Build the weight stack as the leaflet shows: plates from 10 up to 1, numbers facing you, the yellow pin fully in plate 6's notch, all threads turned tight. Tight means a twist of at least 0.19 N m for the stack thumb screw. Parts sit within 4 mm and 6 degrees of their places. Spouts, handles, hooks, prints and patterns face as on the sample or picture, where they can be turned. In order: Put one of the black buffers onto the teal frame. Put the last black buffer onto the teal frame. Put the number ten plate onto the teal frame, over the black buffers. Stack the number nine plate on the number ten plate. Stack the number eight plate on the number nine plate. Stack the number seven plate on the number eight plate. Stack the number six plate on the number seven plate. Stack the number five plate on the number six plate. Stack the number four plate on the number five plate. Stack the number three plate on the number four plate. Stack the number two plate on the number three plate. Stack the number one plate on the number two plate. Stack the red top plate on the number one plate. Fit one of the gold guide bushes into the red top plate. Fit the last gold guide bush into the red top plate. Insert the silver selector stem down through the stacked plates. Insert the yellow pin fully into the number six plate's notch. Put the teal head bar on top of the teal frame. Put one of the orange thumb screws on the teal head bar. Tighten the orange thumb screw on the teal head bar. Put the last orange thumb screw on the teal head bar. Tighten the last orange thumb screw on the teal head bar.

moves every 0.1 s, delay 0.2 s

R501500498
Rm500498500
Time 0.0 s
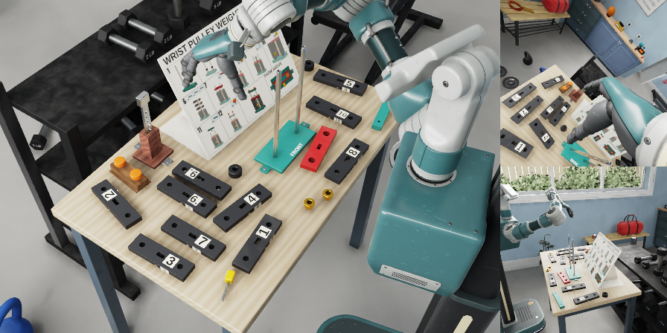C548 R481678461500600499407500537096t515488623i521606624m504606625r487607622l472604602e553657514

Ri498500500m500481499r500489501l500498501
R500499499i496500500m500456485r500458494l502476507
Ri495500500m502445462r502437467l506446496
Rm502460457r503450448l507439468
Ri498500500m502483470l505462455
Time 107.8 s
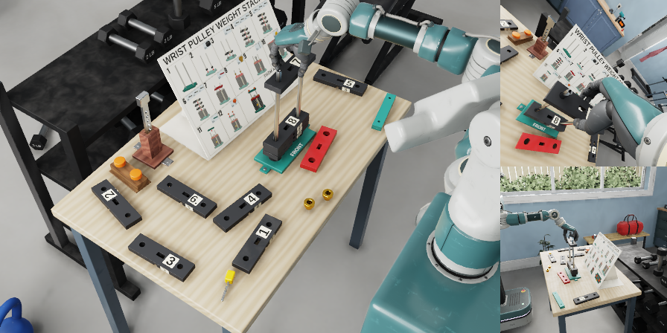C548 R521712514504600509418498557040t514518624i524573626m506573626r490543556l478542551e610661453

R500544498500500500500t504535490i498482495e492509502
R500544498e489510503
R500543498
R501542497
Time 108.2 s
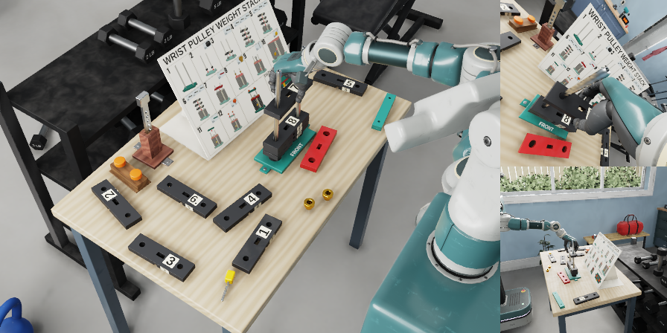C548 R521732514504600509418498557040t514518624i524572626m506572626r490543556l478542551e607665453

R501535498
R500527498
R500517498
R500511497
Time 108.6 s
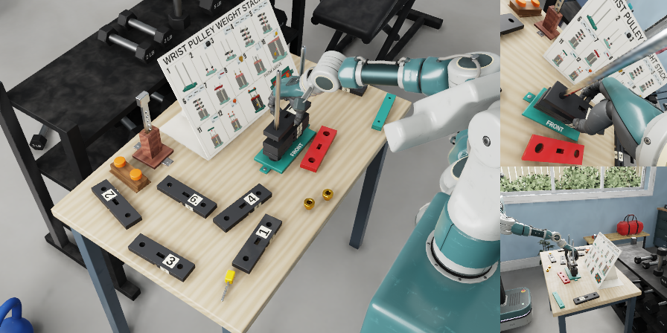C548 R521749514503600509418498557040t515517625i524572625m506572626r490543556l478542551e604670453

R501503498
R501499498
hold
hold
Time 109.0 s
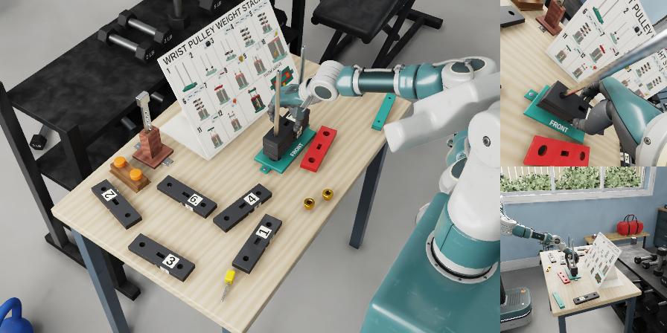C548 R521752514503600509418498557040t515517625i524572625m506572626r490543556l478542551e603672453

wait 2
R500500498t501519496i499491498m500491497
Rt500499500i500499500m500499500
Ri500501500m500501500
Rt500499500i500502500m500502500
Rt500499500i500502500m500502500
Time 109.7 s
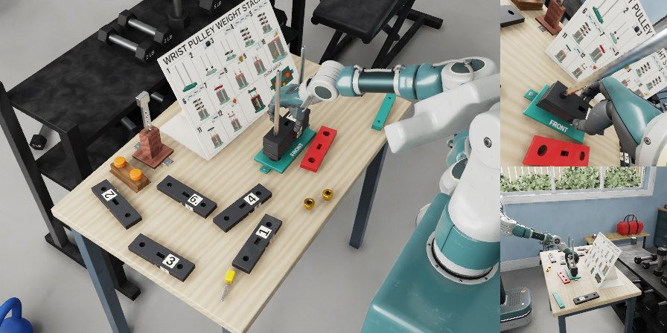C548 R521752514503600509418498557044t515515625i524573626m506573626r490543556l478542551e602672453

Rt500498500i500503500m500503500
Rt500494500i500507500m500507500r500498503l500499503
Rt500495500i500507500m500507500r500497504
Rt500498500r500498506l501498506
hold
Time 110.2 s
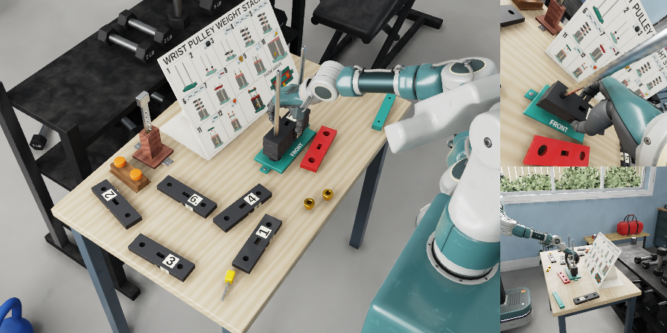C548 R521752514504600509418498557056t515510625i524581626m506581626r490541559l478541553e602672453

Rt501501500l500500503
Rr500500502l500500502
Rt500501500r500500502
Rr500500502
Rr500500502l501500501
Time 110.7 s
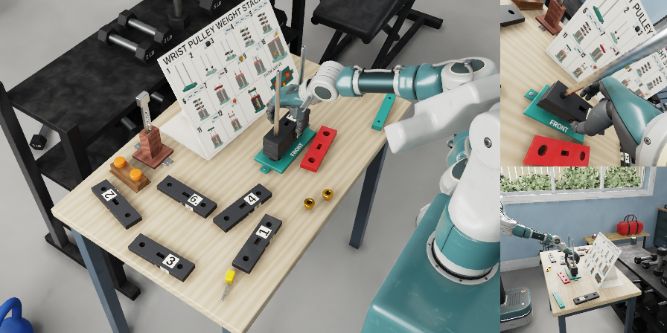C548 R521753514504600509418498557056t515511625i524582626m506582626r490540565l478539558e602672453

hold
R501492497
R503481496
R512474490
R526475481
R532481475500503500500
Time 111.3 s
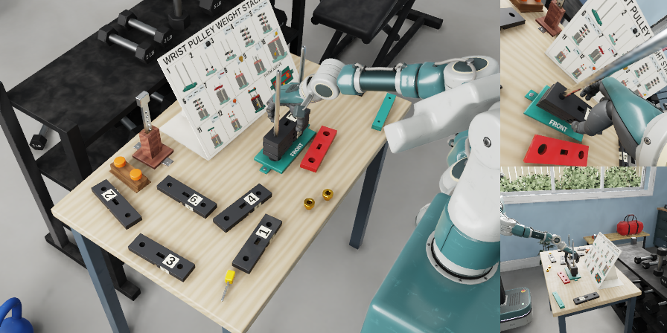C548 R522748514503600509418498557056t515511625i524582626m506582626r490540566l479539559e606669453

R526488476500508500500
R514495479499512500500
R505499484499515500500
R502501485500518500500
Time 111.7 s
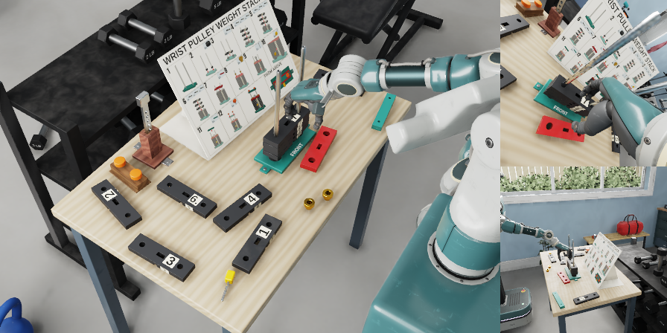C548 R533741505504600509422497563056t515511625i524582626m506582626r490540566l479539559e619662449

R501501485500519500500
R499501484500519500500
R498503482500518500500
R496504481500518500500
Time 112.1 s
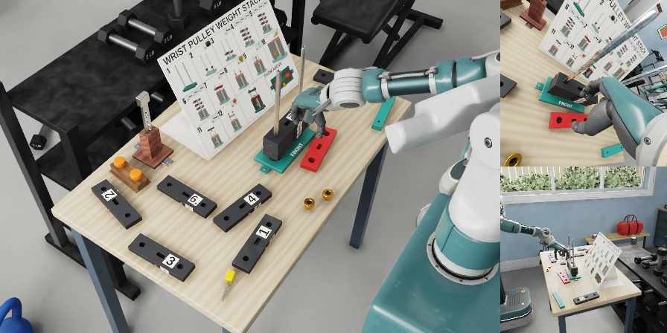C548 R534742499506600507440498580056t515511625i524582626m506582626r490540566l479539559e618662449

R494504480500519500500
R491504478500519500500e484509506
R488505474500518500500
R484506471500518500500
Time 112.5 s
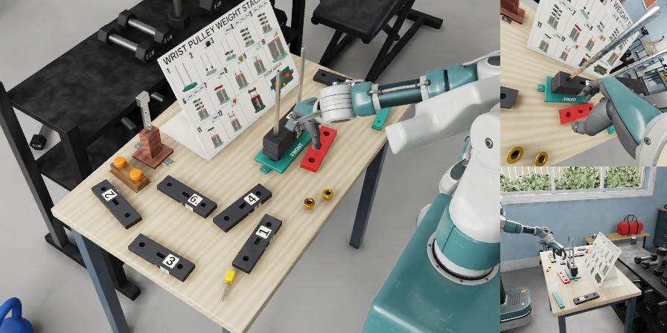C548 R532744490507600505467498594056t515511625i524582626m506582626r490540566l479539559e614666451

R480508468500518500500
R475509465500518500500
R469511462500517500500
R465511462500516500500
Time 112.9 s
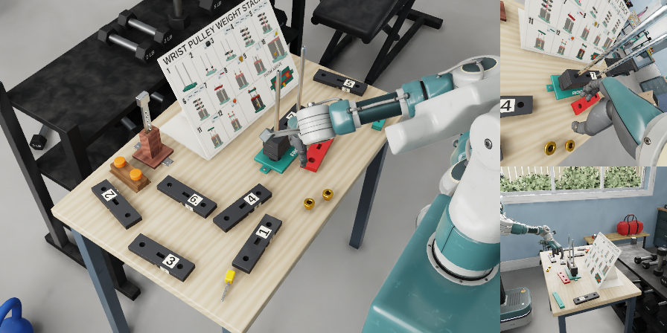C548 R525747479508600503490498599056t515511625i524582626m506582626r490540566l479539559e601674453

R462510464500515500500e448526497
R465507471500514500500
R473503480500512500500
R485501489500509500500
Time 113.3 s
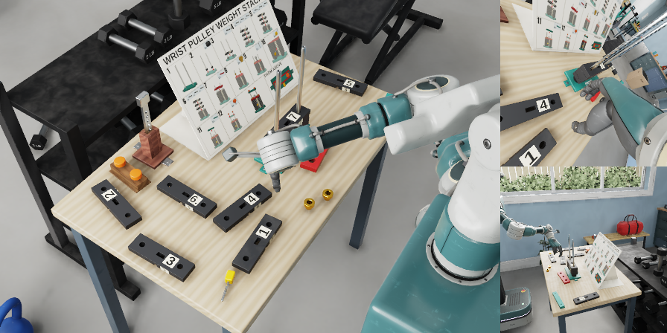C548 R510751464508600501513498599056t515511625i524582626m506582626r490540566l479539559e581685452

hold
hold
R500499499
hold
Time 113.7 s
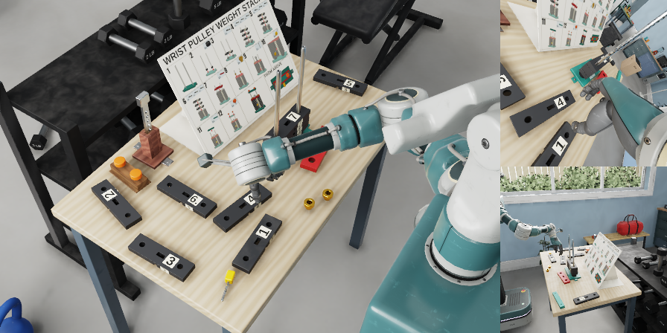C548 R504752460508600500523498597056t515511625i524582626m506582626r490540566l479539559e575688451

B503500500
B512499501
R500500499 B525499501
B537499501
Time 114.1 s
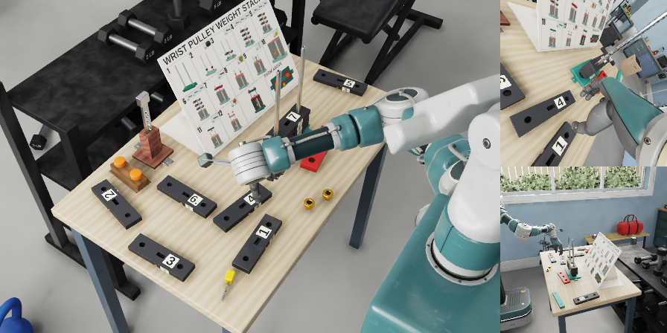C548 R503751461508600500523498597056t515511625i524582626m506582626r490540566l479539559e573688452

B543499501
B542499502
B535499502
R503498497500500500500 B524500501
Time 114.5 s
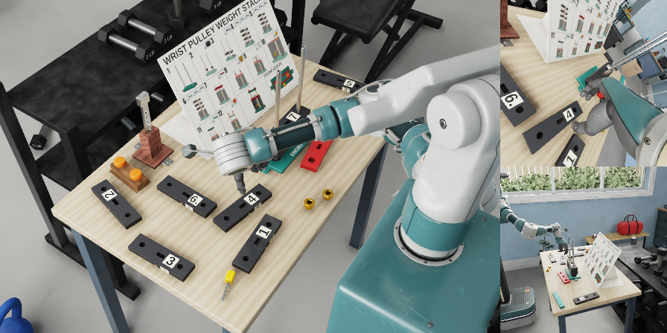C548 R491752470508600500523498597056t515511625i524582626m506582626r490540566l479539559e559688461

R503497497 B511500500
hold
hold
hold
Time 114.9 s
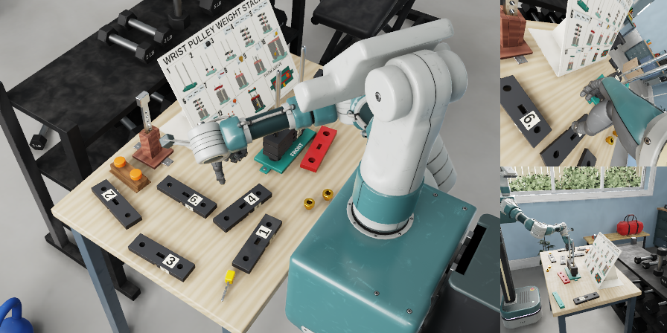C548 R483752474508600500522498597056t515511625i524582626m506582626r490540566l479539559e554688466

hold
hold
hold
hold
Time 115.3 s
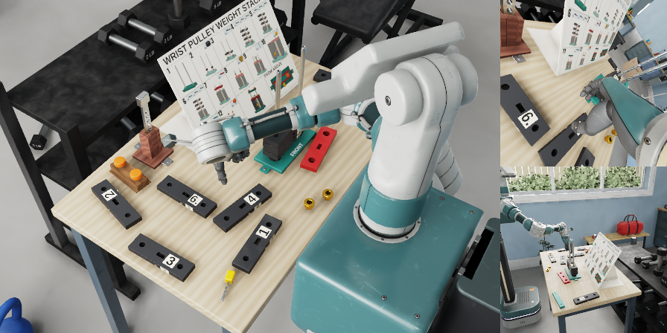C548 R484752474508600500522498597056t515511625i524582626m506582626r490540566l479539559e554688465

hold
R490501497500505500500
R478503496500510500500
R467504494500513500500
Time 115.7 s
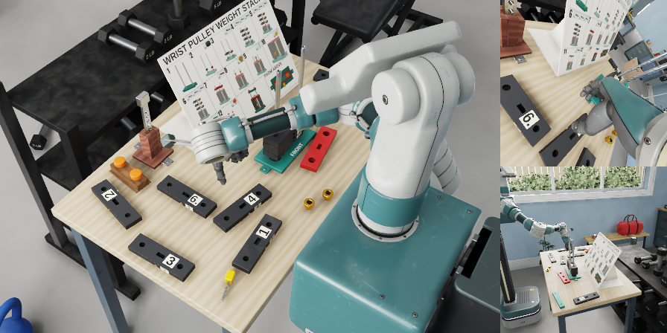C548 R483752474508600500523498597056t515511625i524582626m506582626r490540566l479539559e552689465

R464504494501515500500
R462504493501517500500
R464505493501517500500
R470504494500514500500
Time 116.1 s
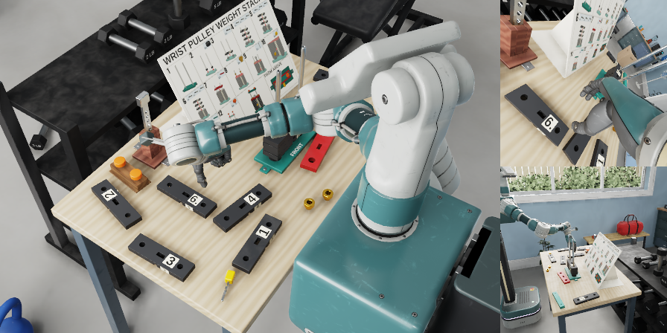C548 R467754472508600498545498589056t515511625i524582626m506582626r490540566l479539559e534693458

R478502495500510500500
R489501497
R497500498501502501500
hold
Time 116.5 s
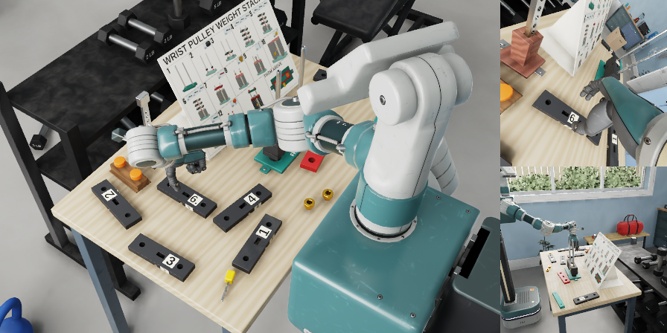C548 R458755470508600496558498581056t515511625i524582626m506582626r490540566l479539559e521695451

hold
hold
hold
hold
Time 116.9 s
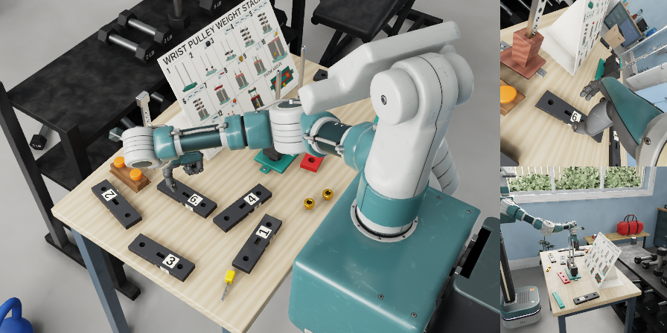C548 R457755470507600497559498581056t515511625i524582626m506582626r490540566l479539559e521695451

hold
R500500499
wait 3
R500513499
R500526499e494506492
R500531498
R500526499
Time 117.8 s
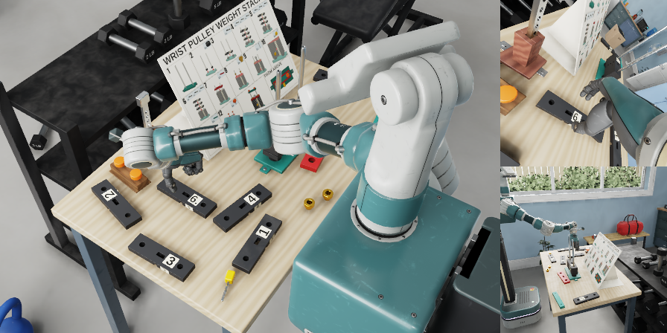C548 R457759470507600497559498581056t515511625i524582626m506582626r490540566l479539559e520696449

R501522499
R501517499
R501510498
hold
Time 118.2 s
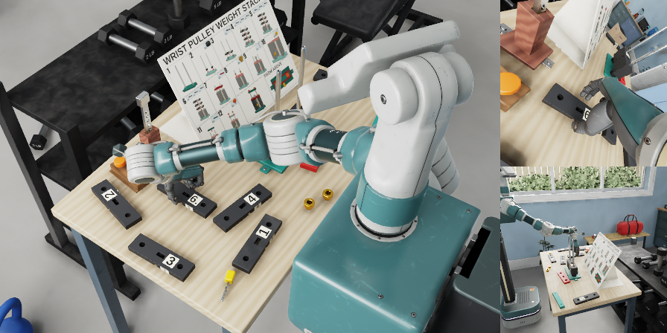C548 R457770470507600497559498581056t515511625i524582626m506582626r490540566l479539559e519699446

hold
Rt500502500i500498500m500496500
Rt500504500i500495500m500494500
hold
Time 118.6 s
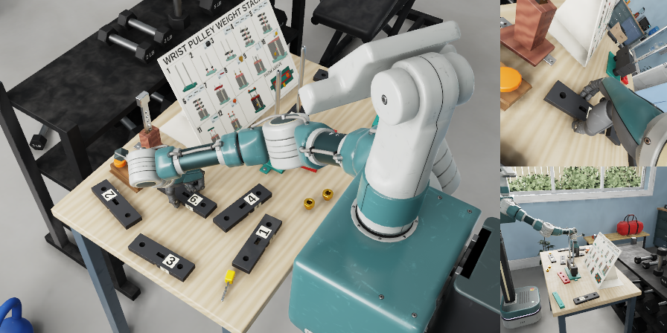C548 R457772470507600497559499581054t515512625i524581626m506580626r490540566l479539559e519700445

Rt500505500i500495500m500494500
Ri500494500m500494500
Rm500499499
Rt501505500i500499500
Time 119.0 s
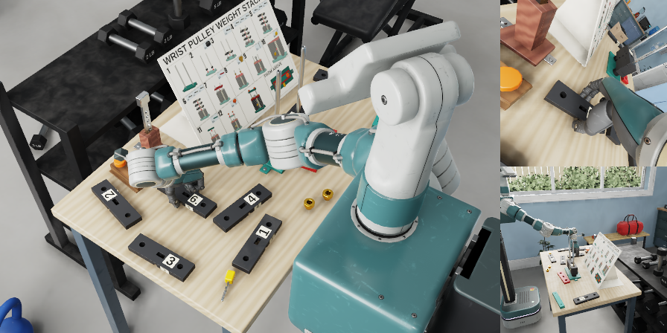C548 R457772470507600497559499581048t514514625i524576626m506576626r490540566l479539559e519700445

Rt501505500
Rt501505500
Rt501506500
hold
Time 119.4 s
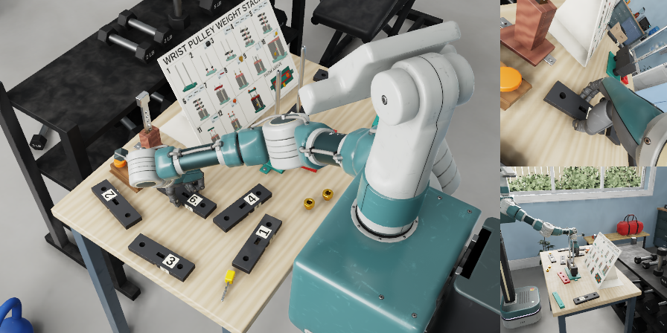C548 R457771470507600497559499581043t514517625i524575626m506575625r490540566l479539559e519700445

Rt501506500
Rt501508499i500495499m500497499
Rt502521496i499489498m500490498r500500498l500500498
Rt503533490i498483496m500485495r500500497
Rt504535489i498482496m500484495l501500497
Rt504536489i498481496m499484495r500500497
Rr500500497l501501498
Rl500500498
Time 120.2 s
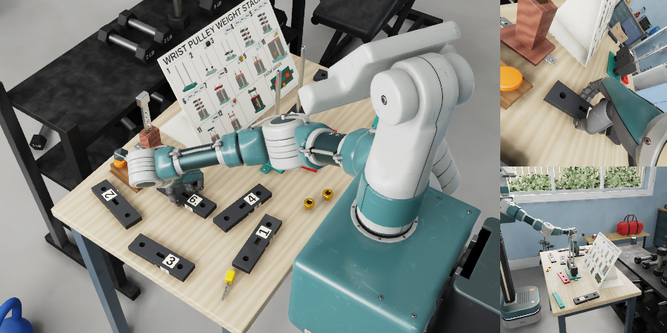C548 R457772470507600497559499581040t514519625i524574626m506574625r490540562l479539556e519700445

Rm500484495r500500497l500500498
hold
R501499499t504536488i498482495r500501497l500501498
R501490499
R501478499
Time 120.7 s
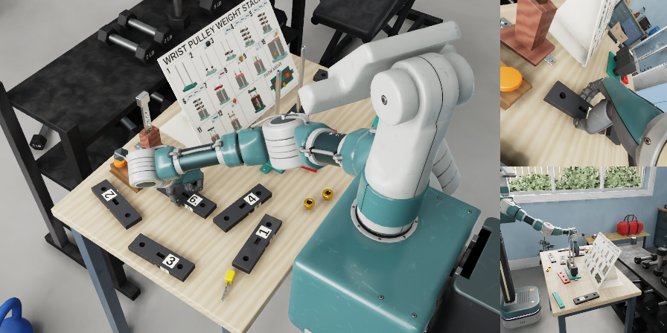C548 R457771470507600497559499581040t515519625i524574626m506574625r490540559l479540553e519700445

R500462499r500501499l500501499
R501452498500499500500
R506462495500492500500e512486517
R511479492500485500500r500501499l500501499e519491517
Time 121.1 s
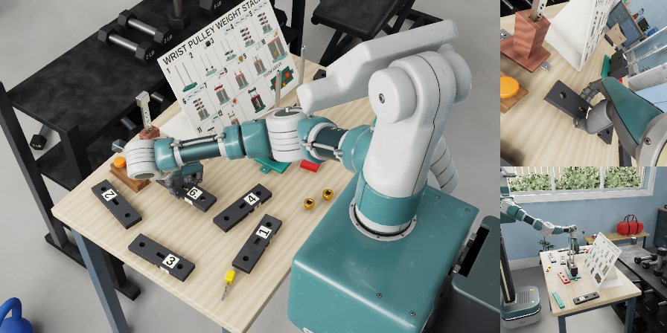C548 R458757470507600497557498582040t515519625i524574626m506574625r490541557l478541552e521696450

R515491489500482499500e523496515
R516493487500481499500e524497514
R518493485500481500500e526496513
R520492484500481500500e528495513
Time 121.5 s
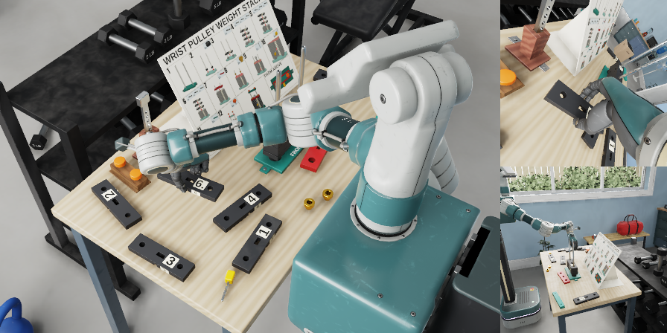C548 R463754466508600499537498593040t515519625i524574626m506574625r490542556l478542551e531694457

R523491483500480500500e529493513
R526491481500480500500e531493512
R529491478500481500500e532492511
R531490476500481499500e532490510
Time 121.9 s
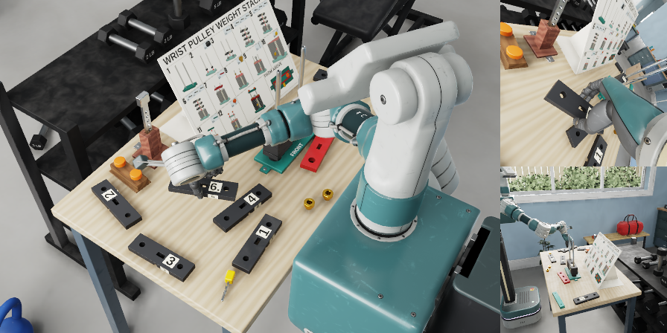C548 R472752460508600502509498600040t515519625i524574626m506574625r490542556l478542551e544691462

R534489475500481499500e534489509
R535489474499481500500t502535488r499501499e535487508
R535490474499481500500
R533490476500482499500
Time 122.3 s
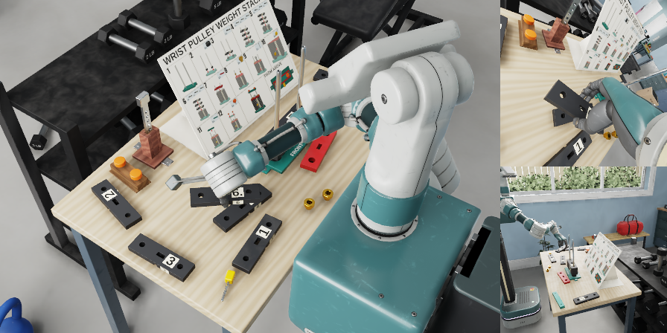C548 R487748450508600504481498598040t515519625i524574626m506574625r490542556l478542551e558687466

R527492481500485499500
R518494487500489500500
R509495493500494500500
hold
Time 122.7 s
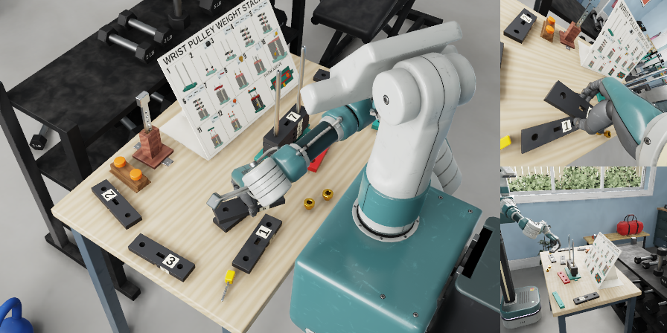C548 R498746442507600506460497592040t514519624i524574626m506574625r489543556l478542551e569683467

hold
R500498499
hold
hold
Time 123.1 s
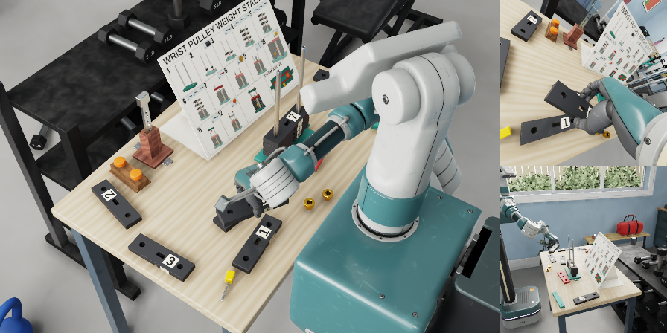C548 R499746442507600506458498591040t514519624i524574626m506574625r489543556l478542551e570683467

hold
R501498499t505535489m499483494
hold
hold
